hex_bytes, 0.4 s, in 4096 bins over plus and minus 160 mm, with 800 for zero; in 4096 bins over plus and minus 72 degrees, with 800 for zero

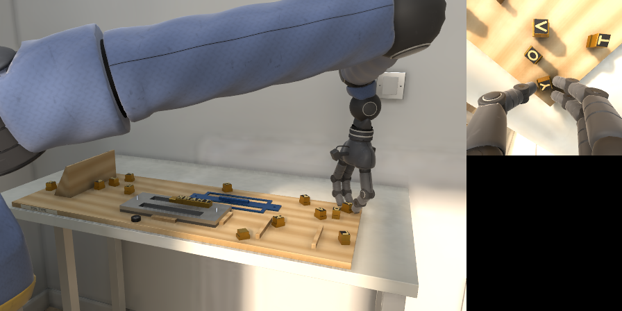R 323 404 1044, -4 100 5, -35 -7 94, 28, tips 0 -26 176, 15 24 178, -15 25 178. Base. Camera 447, 0 26 97, 100 -1 0

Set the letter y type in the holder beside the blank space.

7F58097FF7FF80180EEB08008467FF8007B08008007AF800800800800
